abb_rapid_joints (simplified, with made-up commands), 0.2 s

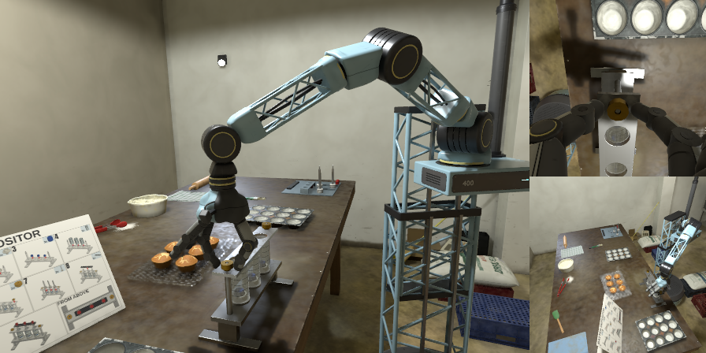R joints 56 60 -25 64 25 61 35, 379 -801 214, 0 0 -100, -44 -90 0, 36, tips 0 -30 176, 30 124 157, 0 29 178, -30 124 157. Torso joints 721. Base. Camera 1142 -776 566, -98 9 -20, 10 99 -3
MoveAbsJ [55.8,59.9,-25.1,63.6,24.7,61.1,34.9], v10, fine, tool0;
g_MoveTo 35.7;
Set_thumb [0.0,-30.5,175.6];
Set_index [30.3,124.5,157.0];
Set_middle [0.0,28.5,178.3];
Set_ring [-30.3,124.3,157.1];
Set_torso [721.2];
Set_base [0.0,0.0,0.0];

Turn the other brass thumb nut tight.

MoveAbsJ [58.2,59.1,-20.3,63.6,20.1,60.2,14.5], v100, fine, tool0;
g_MoveTo 35.9;
Set_thumb [0.0,-30.8,175.6];
Set_index [30.3,124.0,157.5];
Set_middle [0.0,28.6,178.2];
Set_ring [-30.3,124.5,156.9];
